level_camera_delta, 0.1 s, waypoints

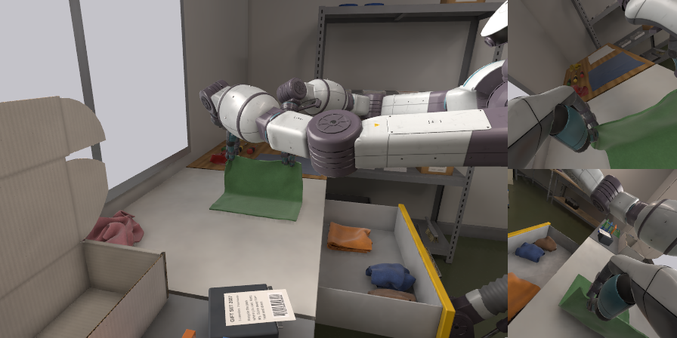R 131 319 1071, 0 100 1, -23 1 -97, 0, tips 22 51 152, 29 68 154, 6 65 153. L -76 318 1126, 0 100 2, -13 2 -99, 0, tips 23 -52 151, 31 -70 154, 6 -65 152. Base. Camera 1273, 0 31 95, 100 -1 0

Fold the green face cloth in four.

R491539458508500498500t503522491i500484494m500496498 L489540464508503499500t501482492i499516494m500503499 B499500500
